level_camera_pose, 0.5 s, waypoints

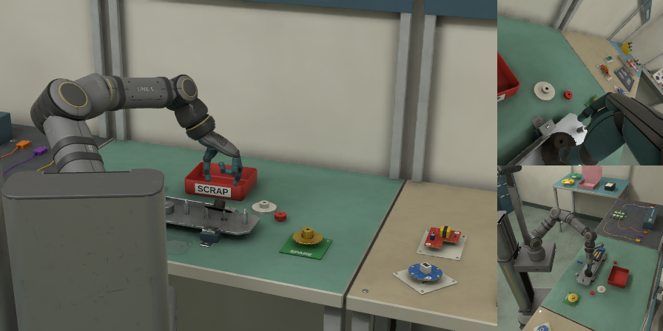R -57 705 1656, -9 99 4, 98 10 -14, 31, tips 13 10 104, 12 69 106, 5 37 62. Base. Camera 1664, 0 38 93, 100 0 0
R486676664491599504598510486031t500500500i500500500m500500500 B500500500

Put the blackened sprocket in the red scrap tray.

R485681662490599498597510477031t500500501i500501500m500500499
